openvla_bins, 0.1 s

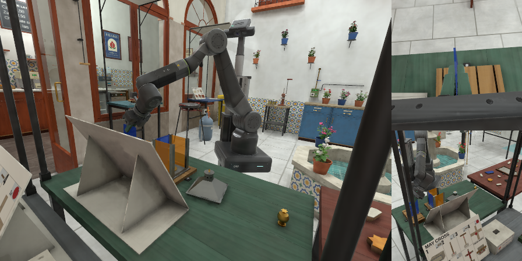R -318 -6 847, -60 59 54, 54 -19 82, 2. Camera 1192, 4 -96 -26

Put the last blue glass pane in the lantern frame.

131 117 123 129 115 138 1
